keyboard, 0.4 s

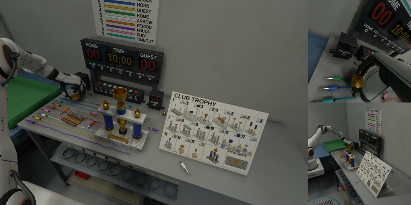R -471 583 760, 0 100 0, 71 0 70, 49, tips 22 28 177, 34 98 178, 9 99 178, -14 57 89, -30 56 80. Base. Camera 634, 5 62 78, 100 -8 0

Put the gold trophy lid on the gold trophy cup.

> d11 r91 s8 x15 ring -1 1 -5 little -1 1 -4
